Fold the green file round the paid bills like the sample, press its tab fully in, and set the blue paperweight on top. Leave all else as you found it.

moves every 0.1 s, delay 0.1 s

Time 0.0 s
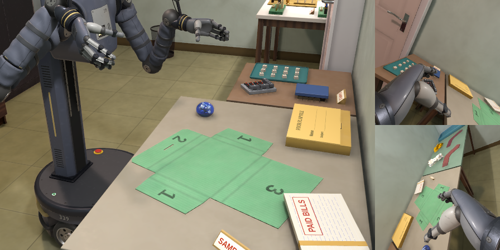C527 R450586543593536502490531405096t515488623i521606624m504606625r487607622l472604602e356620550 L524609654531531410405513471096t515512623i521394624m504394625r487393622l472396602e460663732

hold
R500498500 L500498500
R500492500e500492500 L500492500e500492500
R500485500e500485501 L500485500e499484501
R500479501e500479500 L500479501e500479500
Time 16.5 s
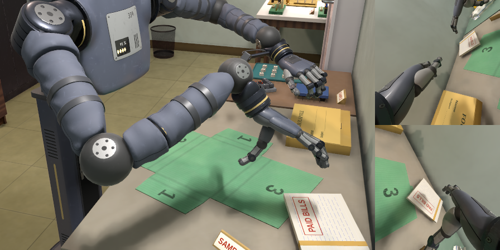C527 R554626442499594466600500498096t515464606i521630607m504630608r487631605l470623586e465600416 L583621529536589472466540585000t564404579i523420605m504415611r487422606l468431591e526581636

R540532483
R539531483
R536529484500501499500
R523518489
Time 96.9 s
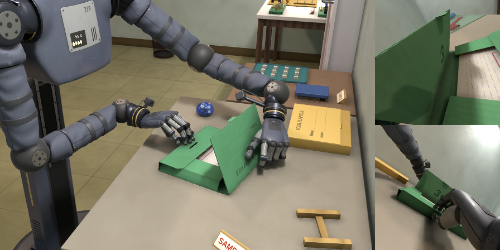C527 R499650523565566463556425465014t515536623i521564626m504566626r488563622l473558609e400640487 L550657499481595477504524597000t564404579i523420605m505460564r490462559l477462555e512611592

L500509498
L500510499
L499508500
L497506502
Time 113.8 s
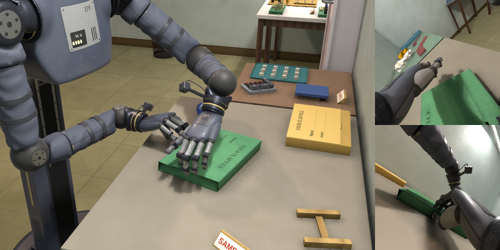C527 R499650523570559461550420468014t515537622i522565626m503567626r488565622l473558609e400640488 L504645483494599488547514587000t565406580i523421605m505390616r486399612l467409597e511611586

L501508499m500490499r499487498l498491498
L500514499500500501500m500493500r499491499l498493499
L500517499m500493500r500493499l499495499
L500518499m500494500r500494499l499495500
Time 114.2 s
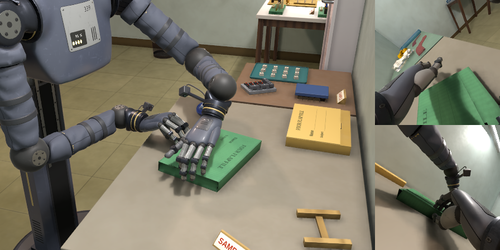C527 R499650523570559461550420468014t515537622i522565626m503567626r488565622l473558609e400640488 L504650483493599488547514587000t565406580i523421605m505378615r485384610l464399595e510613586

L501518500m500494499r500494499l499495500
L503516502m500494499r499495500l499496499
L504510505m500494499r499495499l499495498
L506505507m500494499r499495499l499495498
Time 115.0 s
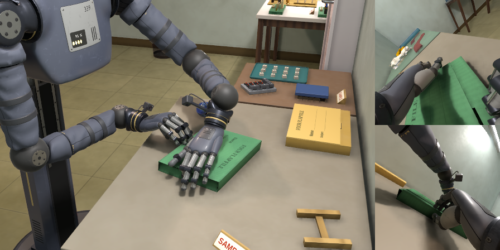C527 R499650523570559461550420468014t515537622i522565626m503567626r488565622l473558609e400640488 L506656487493599488547514587000t565406580i523420605m504361612r484370606l462386592e508615590

L502493500m500494497r500496498l499495497
L502492499m500495497r499496498l499496497
Lm500495497r499496498l499495495
Lm500495497r500496498
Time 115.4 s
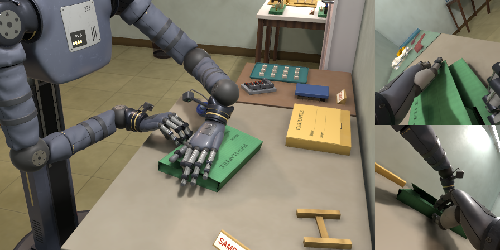C527 R499651523570559461550420468014t515537622i522565626m503567626r488565622l473558609e400640488 L507653487493599488547514587003t565405580i523421605m504354608r483363604l461380587e509614590

L501501500m500495497r500496497
Lm500495496r500496497
L500500498r499496497
L496498492m500498498r500496497
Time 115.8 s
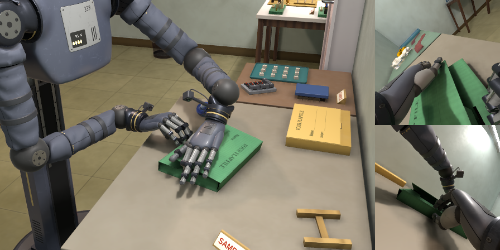C527 R499651523570559461550420468014t515537622i522565626m503567626r488565622l473558609e400640488 L506653487493599488547514587006t565405580i523421605m504347603r483358600l460378585e509614590

L493493488r500497498
L494477491
L497460496
L499452500
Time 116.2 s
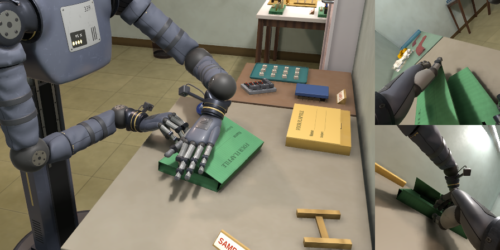C527 R499651523570559461550420468014t515537622i522565626m503567626r488565622l473558609e400640488 L504642484493599487547514587007t565405580i523421605m504346602r483355598l460378585e512611586

L500452504500499500500r500500499
L504460516499498500500
L509470530497497500500r500500499
L513479543495495500500
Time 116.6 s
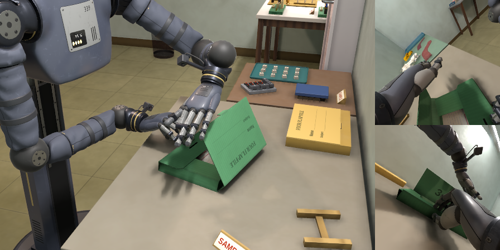C527 R499651523570560461550420468014t515537622i522565626m504567626r488565622l473558609e400640488 L505624491494599485544516588007t565405580i523421605m504346602r483355597l460378585e516605593

L516487551495493500500
L520495553496492500500
L523500553496492499500e485484563
L525503552496492499500
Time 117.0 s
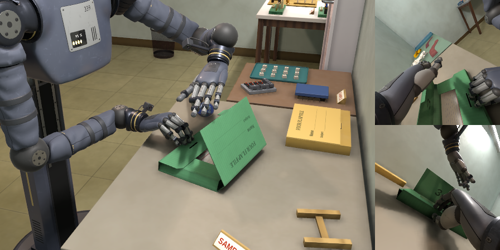C527 R499651523570559461550420468014t515537622i522565626m503567626r488565622l473558609e400640487 L514620514498597477534523591007t565405580i523421605m504346602r483355597l460377585e511601620

L525504552497491499500
L525505552497491498500
L523504548497492498500
L515502529
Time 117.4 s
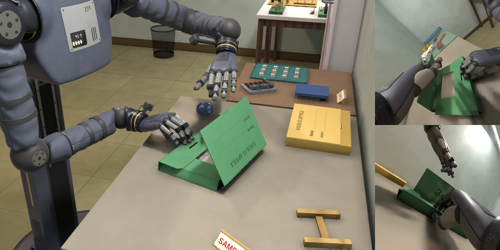C527 R499651523570559461550420468014t515537622i522565626m503567626r488565622l473558609e400640487 L524621536504596471522528594007t565405580i523421605m504346602r483355597l460377585e501588645

L506501509
hold
hold
hold
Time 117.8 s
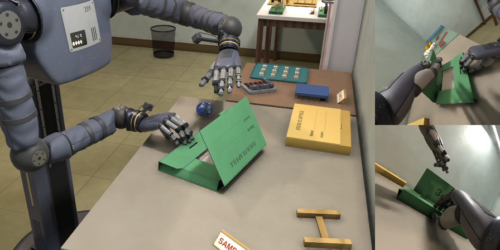C527 R499651523570559461550420468014t515537622i522565626m503568626r488565622l473558609e400640488 L526621539504596471521527594007t565405580i523421605m504346602r483355597l460377585e500586647

hold
L512518506498499503500
L523534514495498505500
L526540517494497506500
L525539517494497506500
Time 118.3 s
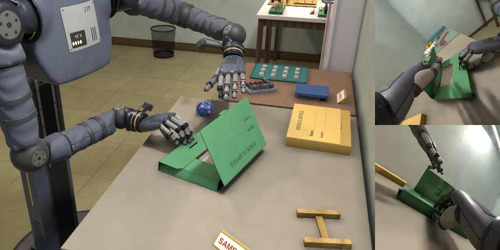C527 R499651523570560461550420468014t515537622i522565626m503568626r488565622l473558609e400640487 L532631543500594466518533593007t565405580i523421605m504346602r483355596l460377585e497591647

L523539514495498505500r498502503
L520538510497498504500r497503504
L514535503499499503500r499501501
L508533498
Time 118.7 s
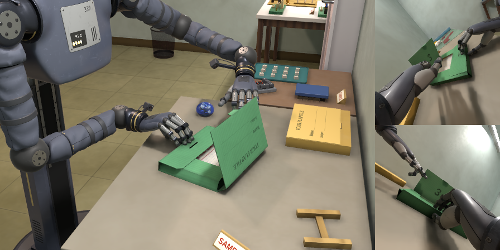C527 R499651523570560461550420468014t515537622i522565626m503568626r488565622l473558609e400640488 L540647548494591460513541590007t565405580i523421605m504346602r482356598l460377585e494601642

L506531496r501499499e500514487
L504528495e500512488
L500518492e500508492
L496508490
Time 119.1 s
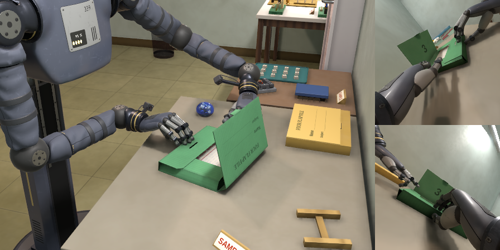C527 R499651523570559461550420468014t515537622i522565626m503568626r488565622l473558609e400640488 L542659546494591460513541590007t565405580i523421605m504346602r482355597l460377585e494607636

L496502490
L495501491
L495501490
L495502490
